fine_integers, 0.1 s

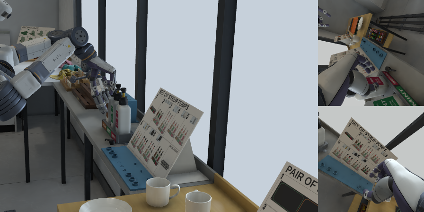R 420 -423 313, 1 1 -100, 100 0 1, 23, tips 15 20 124, 15 73 125, 7 43 74, -10 40 66, -22 39 60. L 515 -66 149, 41 -13 -90, 31 95 0, 33, tips 15 -23 124, 23 -71 125, 6 -71 125, -10 -40 66, -22 -39 60. Base. Camera 36 -1906 659, 36 90 -25, 93 -37 4
42038,-42329,31262,22205,22212,129,2307,1495,2020,12398,1531,7316,12521,658,4337,7423,-969,4028,6571,-2151,3875,5960,51546,-6584,14860,4195,26627,-967,3330,1494,-2265,12440,2342,-7078,12541,609,-7110,12500,-971,-4030,6611,-2151,-3933,5984,0,0,0

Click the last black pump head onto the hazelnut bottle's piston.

42074,-42310,31228,22215,22207,134,2344,1482,2031,12398,1480,7396,12512,658,4342,7438,-975,4033,6529,-2128,3878,5965,52359,-10085,10780,4380,26326,-1089,3314,1484,-2256,12439,2340,-7084,12539,606,-7116,12497,-974,-4032,6663,-2136,-3934,5990,2,-20,1
